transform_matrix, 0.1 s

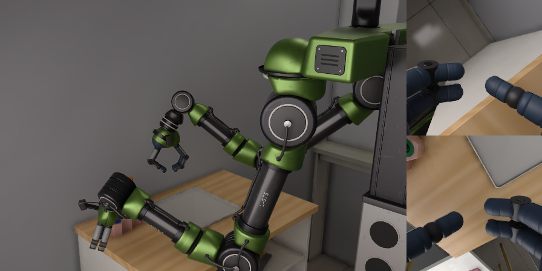R 606 92 203, -10 -3 -99, -50 -86 8, 20, tips 0 -19 130, 12 18 131, -12 18 131. L 561 415 93, 32 17 -93, 70 -70 11, 19, tips 0 19 130, 12 -18 131, -12 -17 131. Base. Camera -430 1055 781, 64 -70 -31, -73 -68 1
right matrix: 0.860 -0.501 -0.102 0.606 -0.506 -0.862 -0.035 0.092 -0.071 0.082 -0.994 0.203; gripper: 0.020; thumb: 0.000 -0.019 0.130; index: 0.012 0.018 0.131; middle: -0.012 0.018 0.131
left matrix: 0.636 0.704 0.315 0.561 0.693 -0.701 0.168 0.415 0.339 0.112 -0.934 0.093; gripper: 0.019; thumb: 0.000 0.019 0.130; index: 0.012 -0.018 0.131; middle: -0.012 -0.017 0.131
base: 0.000 0.000 0.000

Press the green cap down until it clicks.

right matrix: 0.860 -0.499 -0.108 0.606 -0.505 -0.862 -0.037 0.093 -0.074 0.087 -0.993 0.202; index: 0.012 0.017 0.131
left index: 0.012 -0.017 0.131; middle: -0.012 -0.018 0.130
